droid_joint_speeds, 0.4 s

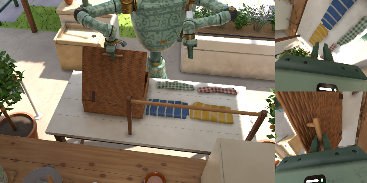R joints 78 86 -75 120 -123 119 108, 306 -404 440, -10 5 -99, 91 -40 -11, 14. L joints 87 32 -96 126 91 -107 39, 398 97 398, 44 0 -90, -90 0 -44, 16. Torso joints 599. Base. Camera 1571 -599 1474, -66 18 -73, 27 96 0

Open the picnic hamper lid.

[0.17, -0.14, -0.05, -0.27, -0.15, 0.07, -0.17, 0.89, 0.00, 0.00, 0.00, 0.01, 0.00, 0.00, 0.01, 0.85, 0.000, 0.000, 0.000, 0.000]
